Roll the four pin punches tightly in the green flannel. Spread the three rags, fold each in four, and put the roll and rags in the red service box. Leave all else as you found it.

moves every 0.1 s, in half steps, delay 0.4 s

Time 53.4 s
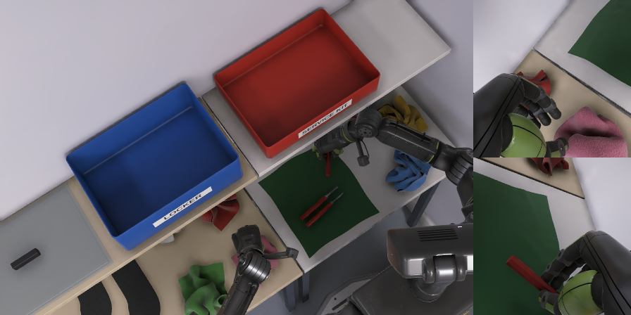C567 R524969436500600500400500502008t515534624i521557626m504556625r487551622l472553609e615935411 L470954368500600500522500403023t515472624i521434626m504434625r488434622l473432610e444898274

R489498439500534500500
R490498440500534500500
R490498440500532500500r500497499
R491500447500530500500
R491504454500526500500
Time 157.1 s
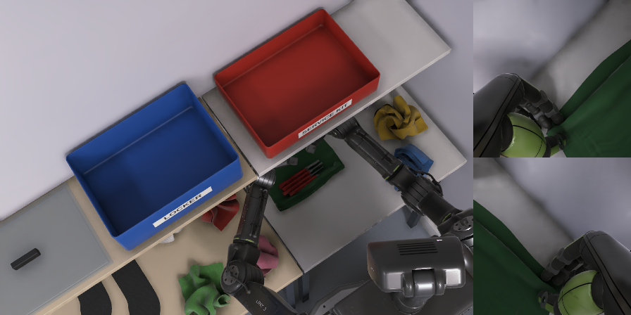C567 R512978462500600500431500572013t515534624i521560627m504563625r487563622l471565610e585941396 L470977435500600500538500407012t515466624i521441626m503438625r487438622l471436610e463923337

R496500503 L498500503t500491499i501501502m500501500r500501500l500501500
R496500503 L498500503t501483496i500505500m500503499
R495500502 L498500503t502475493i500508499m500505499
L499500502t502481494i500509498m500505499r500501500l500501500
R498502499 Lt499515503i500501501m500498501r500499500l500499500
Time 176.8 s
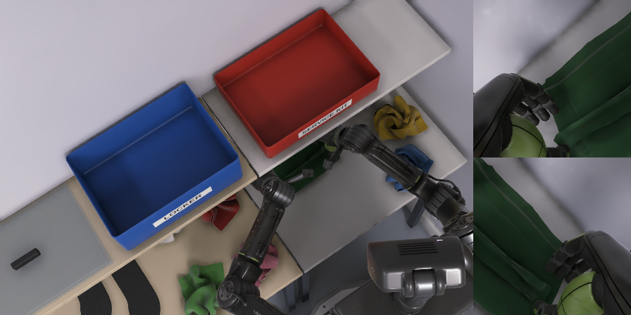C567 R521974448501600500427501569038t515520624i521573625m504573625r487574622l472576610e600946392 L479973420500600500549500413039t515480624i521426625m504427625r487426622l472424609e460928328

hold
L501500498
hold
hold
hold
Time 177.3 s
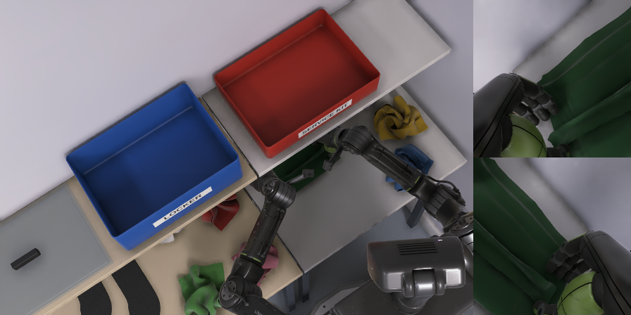C567 R521978448501600500427501568038t515520624i521573625m504573625r487574622l472576610e600946391 L480976421500600500551500414039t515480624i521426625m504427625r487426622l472424609e461930328

R501500498 L499500497
R501502498 L499502497
R501504498 L499504497
R499504497 L501504498
R499504497 L501504498
L501506498
Lt501500500
hold
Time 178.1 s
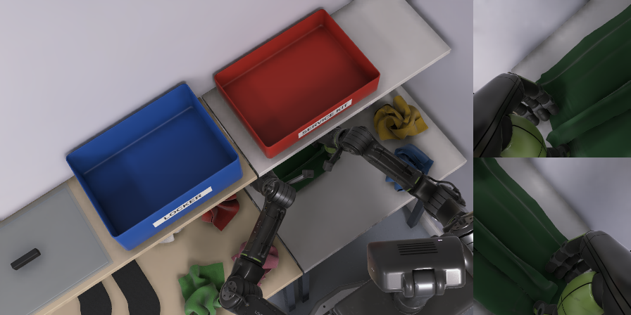C567 R521979448501600500427500568038t515520624i521573625m504573625r487574622l472576610e600946391 L480977421500600500551500414039t515480624i521426625m504427625r487426622l472424609e462930328

R501504498
hold
Rt500504500i500496500m500495500r500495500l500496500 Lt501495500i500505500m500504500r500506500l500505500
R502504497 L503504495
R505504496t500505500i500496500m500495500r500495500l500496500 L504504493m500504500l500505500
R506504494i500496500m500495500r500495500l500496500 L502504492t500496500i500505500m500504500r500506500l500505500
R506504494t501504500i500496500m500495500r500495500l500495500 L502504492i500505500m500504500r500506500l500505500
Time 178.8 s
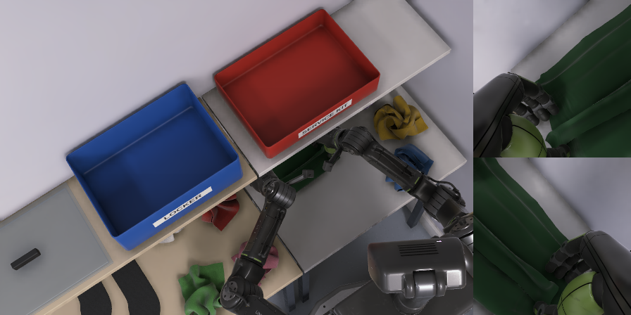C567 R521979448501600500427501568038t515520624i521573625m504573625r487574622l472576610e600946391 L480977421500600500551500414039t514480624i521427625m504427625r487426622l472424609e462930328

R506504494t501504500i500496500m500495500r500495500l500494500 L502504492t500497500i500505500m500504500r500506500l500505500
R506504494t501498500i500496500m500495500r500495500l500494500 L503504490t501497500i500505500m500504500r500506500l500505500
R507504492i500496500m500495500r500495500l501494500 L503504490t501497500i500505500m500504500r500506500l500505500
R507504492i500496500m500495500r500494500l501494500 L503506490t500497501i500505500m500504500r500506500l500505500
R507504492i500496500m500495500r500494500l500494500 L505506491i500505500m500504500r500506500l500505500
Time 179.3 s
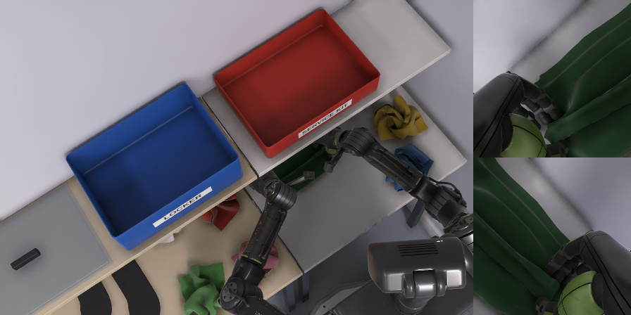C567 R522979447501600500427501568027t514525624i521567625m504566625r487566622l472569610e601947390 L480977420500600500551500414027t514475624i521434625m504433625r487435622l472432609e462930327

R507504492i500496500m500495500r500494500l500494500 L505504491t500497501i500505500m500504501r500506500l500505500
R507504492t500498501i500496500m500495500r500494500l500494500 L503506490t500496500i500505500m500504500r500506500l501505500
R507504495i500496500m500495500r500494500l500494499 L503506490t501496500i500506500m500505500r500506499l501505500
Ri500496500m500495500r500494500l500494499 Lt501496500i500506500m500505500r500505499l500505500
R504506497i500495500m500495500r500494499l500494500 Lt500496500i500506499m500505500l500505500
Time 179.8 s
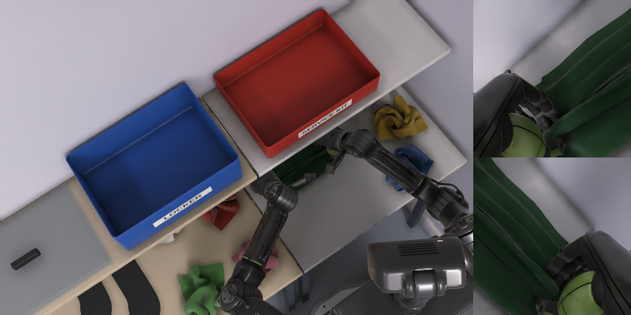C567 R523979446501600500427500568019t515525624i521561625m504558625r487557622l472559610e602947389 L481977418500600500551500414013t514468624i521442626m504440625r487445622l472440609e462931326

Ri500495500m500495500 Lt500496500i500507498m500505500l500505500
Ri500495500m500495500 Lt500495500m500506500l500504500
Ri500494499 L500504496t500499499i500503499m500506499
R504504497i500494499 Lt501493498i499505498m500503498
Rt500510499i500496499m500498499 L500506496t502480493i498512496m501506497
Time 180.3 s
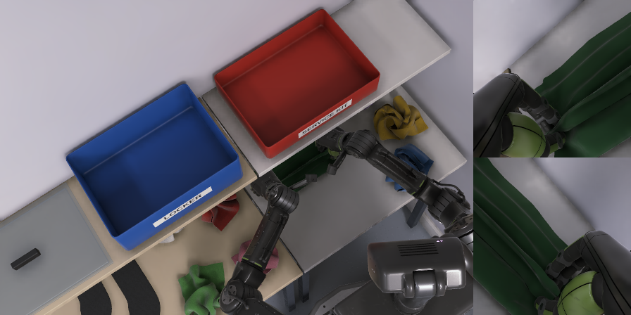C567 R524979445500600500427500568013t515526624i521555625m504551626r487549622l472551609e603947389 L482977417500600500551500414003t515464624i521447626m504446626r487453621l472447609e461931326

Rt501522495i499492496m500495497 Lt503469487i498518492m501508495
Rt503532489i498487493m501493495 Lt504466485i498520491m501509495
Rt503530488i498486493m501493496
Rm501493496
Ri494487494
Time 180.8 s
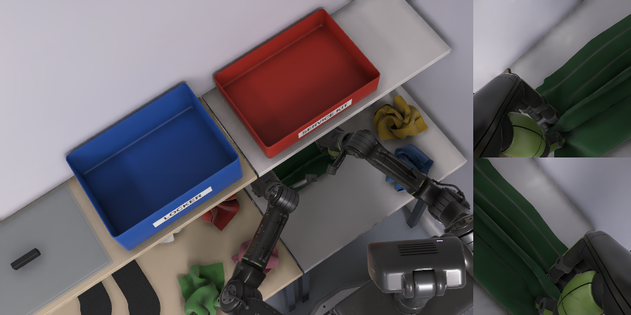C567 R524979445501600500427500568003t515529624i521548625m504546625r487547621l472548610e603947389 L482977417500600500551500414000t515463625i521448626m504449626r487453621l472451609e461931326

Rt503528488i495485493 Lm500510495
hold
Rt503529488i496483492
R504502497t503529487 L500502496
R504498497 L501500494
R505496496t504530487i498482491 L501498494
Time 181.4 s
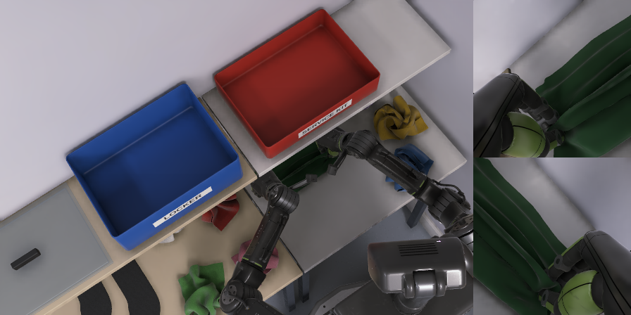C567 R524979445501600500427500568000t516535623i523548625m504546625r487547621l472548610e603947389 L482977417500600500551500414000t515462625i520447626m504448626r487453621l472451609e461931326

R506492494 L500494491
R507490495 L501492489
R505490496 L502490492
R505490496 L501490494
R505490496 L501490494
R505490496 L501488494
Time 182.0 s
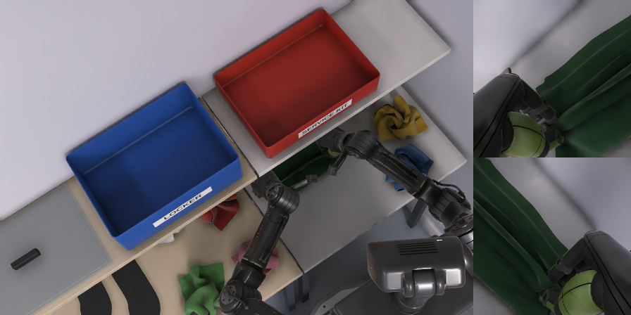C567 R524978445501600500427501568000t514535624i521548625m504546625r487547621l472548610e604948389 L482977417500600500551500414000t515462625i520447626m504449626r487453621l472451609e461931325

R503490495 L501488494
R504488493 L499490493
R503490495 L499492493
R502492497 L501492494
R502494497
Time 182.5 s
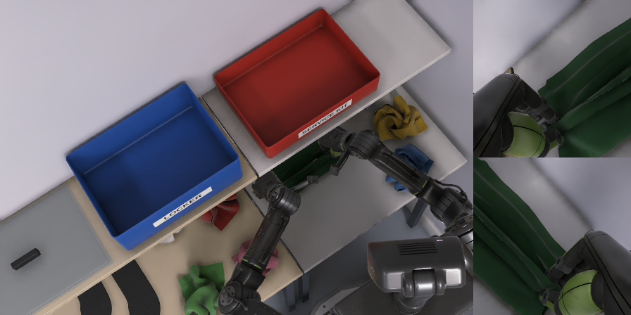C567 R525976444501600500427501568000t515536624i521549625m504546625r487547621l472548610e605947389 L483975415500600500551500414000t515461624i520447626m504449626r487453621l472451609e460931325

R502496497501500503500 L499496497
R501498498
R501498498500500500500
hold
hold
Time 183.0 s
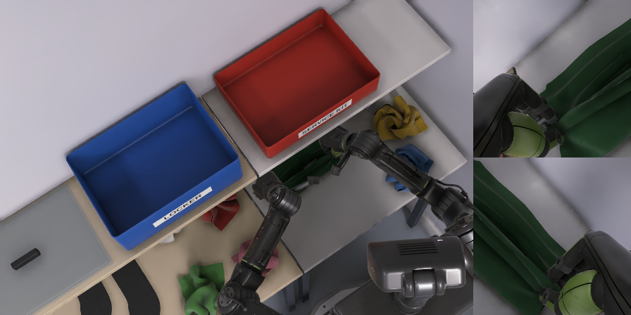C567 R526974443501600500427500568000t515536624i521549625m504546625r487547621l472548610e605947389 L483973414500600500551500414000t515461624i520447626m504449626r487453621l472451609e460931324

R501496498 L499494497
R502494497 L500492496
R502490497 L501492494
R503490495 L501490494
R503488495 L501490494
R504490493 L501488494t504469485
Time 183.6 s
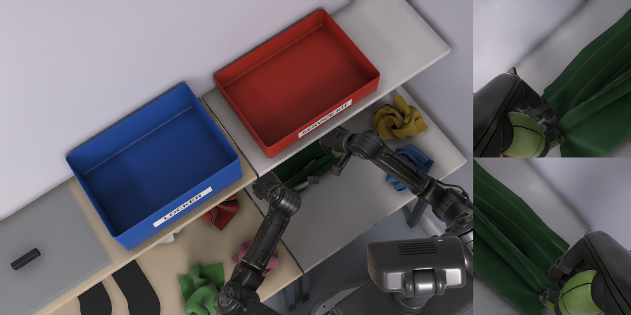C567 R526974443500600500427500568000t515536624i521549625m504546625r487547621l472548610e606947388 L483973414500600500551500414000t515461624i520447626m504449626r487453621l472451609e460931324

R503490495 L501488494502498501500
R505490496 L501490494
R505490496 L501490494500500500500
R503490495 L501490494
R503492495 L500490496
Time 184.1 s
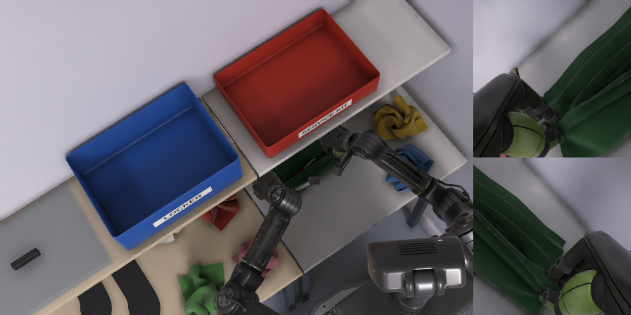C567 R527972442500600500427500568000t515536624i521549625m504546625r487547621l472548610e606947389 L484971413500600500551500414000t515461624i520447626m504449626r487453621l472451609e459931324

R502492497 L500492496
hold
R501496498
hold
hold
